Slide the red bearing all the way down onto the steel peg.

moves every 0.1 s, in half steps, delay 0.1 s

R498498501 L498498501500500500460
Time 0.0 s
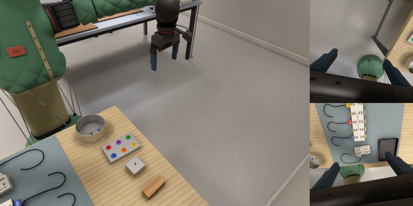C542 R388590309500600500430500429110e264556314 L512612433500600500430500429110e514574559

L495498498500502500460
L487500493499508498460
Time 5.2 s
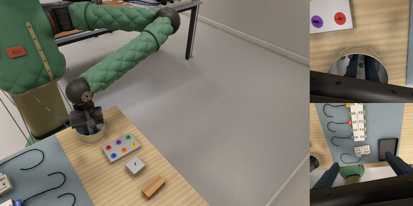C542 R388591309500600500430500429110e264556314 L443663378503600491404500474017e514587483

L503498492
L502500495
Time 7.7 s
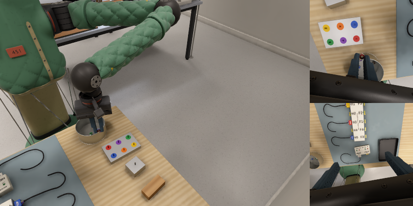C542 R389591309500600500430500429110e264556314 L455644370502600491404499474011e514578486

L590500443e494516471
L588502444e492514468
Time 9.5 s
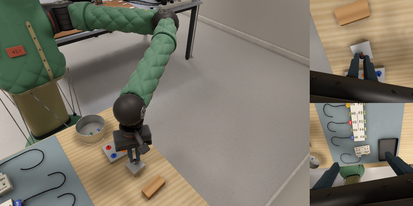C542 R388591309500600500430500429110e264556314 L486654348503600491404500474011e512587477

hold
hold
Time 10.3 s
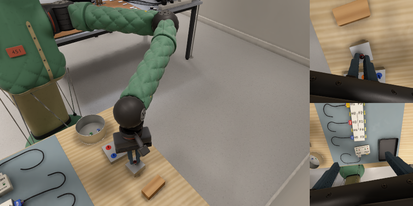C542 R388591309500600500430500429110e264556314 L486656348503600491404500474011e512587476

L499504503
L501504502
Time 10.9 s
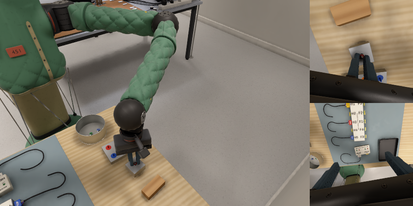C542 R388590309500600500430500429110e264556314 L486658348503600491404500474011e512587476

L499498503500500500514
hold
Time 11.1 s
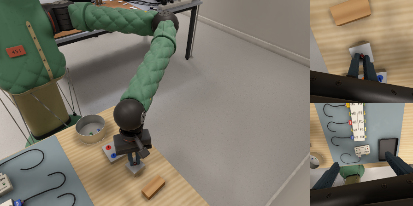C542 R388591309500600500430500429110e264556314 L486658348503600491404500474011e512588476

hold
hold
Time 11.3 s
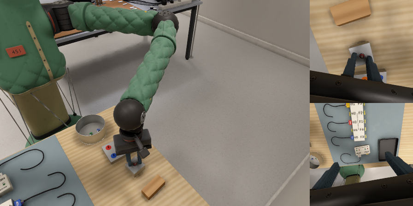C542 R388591309500600500430500429110e264556314 L486658348503600491404500474025e512588476

L501496502500500500515
L501488502
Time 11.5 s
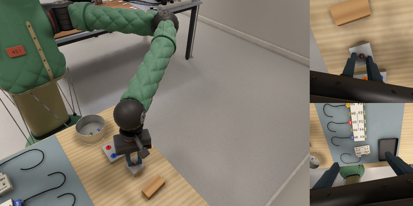C542 R388591309500600500430500429110e264556314 L486658348503600491404500474036e512588476

L499474503
L498452505
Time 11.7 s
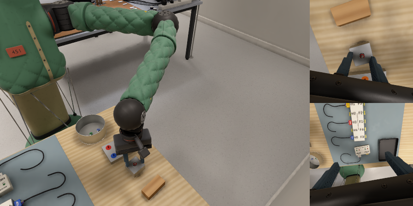C542 R388591309500600500430500429110e264556314 L486656347503600491404500474040e512587476

L496432506
L490414512e496466500
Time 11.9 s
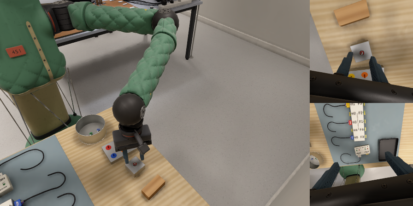C542 R388591309500600500430500429110e264556314 L486649348503600491404500474040e512584477

L486404516e495456503
L483410520
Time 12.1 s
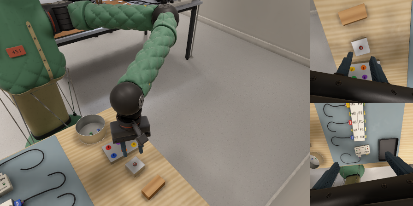C542 R388591309500600500430500429110e264556314 L485641349503600491404500474040e512581478

L484426517
L489448513
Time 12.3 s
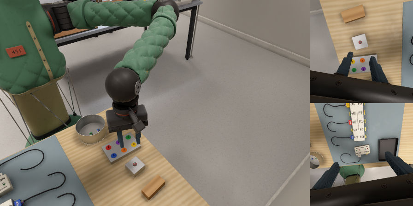C542 R388590309500600500430500429110e264556314 L483632351503600491404500474040e511576479

L493470508
L497486504
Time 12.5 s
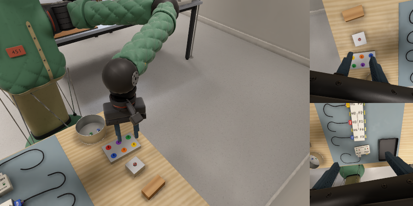C542 R388590309500600500430500429110e264556314 L482628352503600491404500474040e511574480

L499492503
hold
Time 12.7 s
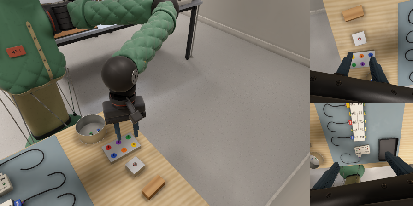C542 R388591309500600500430500429110e264556314 L482627352503600491404500474040e511573480

hold
hold
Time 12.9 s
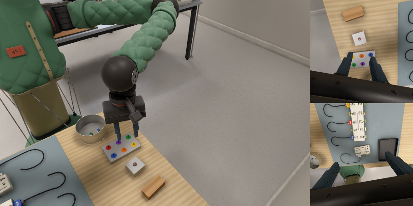C542 R388591309500600500430500429110e264556314 L482627352503600491404500474040e511573480

hold
hold
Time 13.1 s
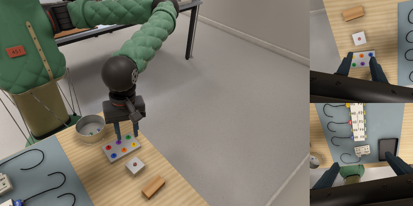C542 R388591309500600500430500429110e264556314 L482627352503600491404500474040e511573480

hold
hold
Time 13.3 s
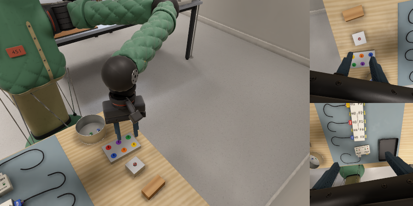C542 R388591309500600500430500429110e264556314 L482627352503600491404500474040e511573480

hold
hold
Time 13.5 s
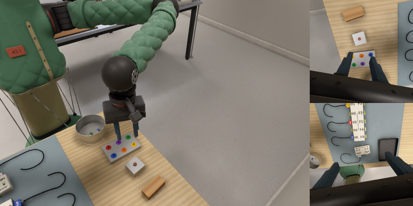C542 R388591309500600500430500429110e264556314 L482627352503600491404500474040e511573480

done
